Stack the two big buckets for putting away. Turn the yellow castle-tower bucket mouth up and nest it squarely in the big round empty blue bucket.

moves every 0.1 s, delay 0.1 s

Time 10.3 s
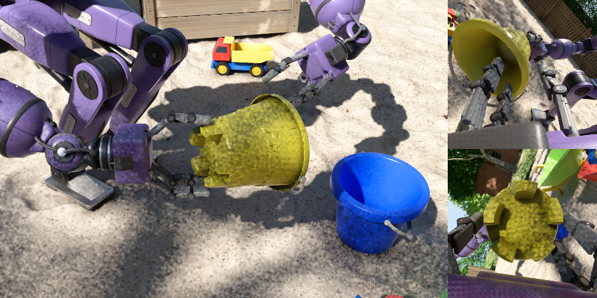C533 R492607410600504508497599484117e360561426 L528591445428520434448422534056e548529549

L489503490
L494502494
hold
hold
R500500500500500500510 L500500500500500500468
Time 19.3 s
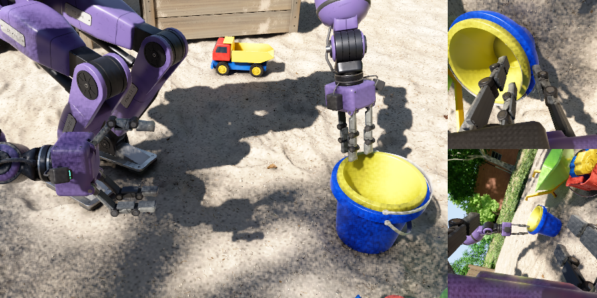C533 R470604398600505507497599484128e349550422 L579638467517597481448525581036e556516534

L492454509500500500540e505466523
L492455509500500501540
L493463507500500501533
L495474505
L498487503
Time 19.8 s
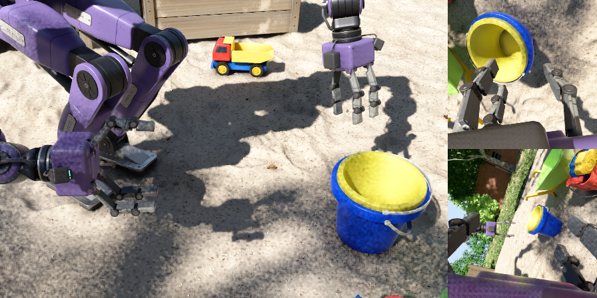C533 R470604398600505507497599484128e349550422 L575614472517596480448526581080e558499547

hold
hold
hold
hold
hold
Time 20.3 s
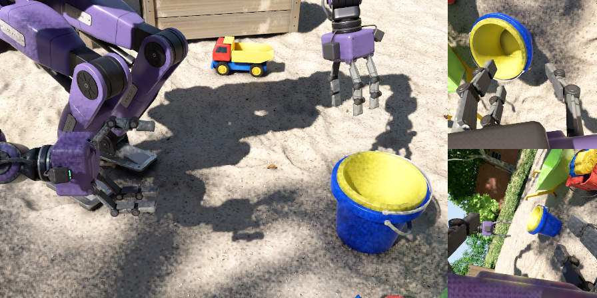C533 R470604398600505507497599484128e349550422 L575611473517597480448526581080e557497549

hold
hold
hold
hold
hold
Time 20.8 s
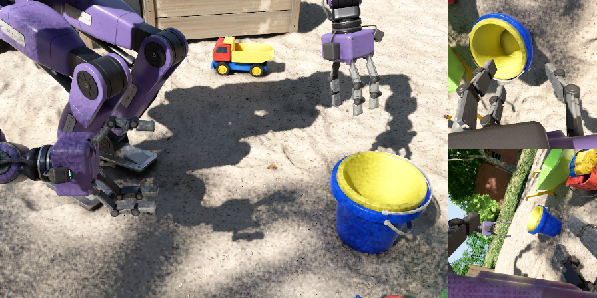C533 R470604398600505507496599484128e349550422 L575611473517597480448526581080e557497549

done
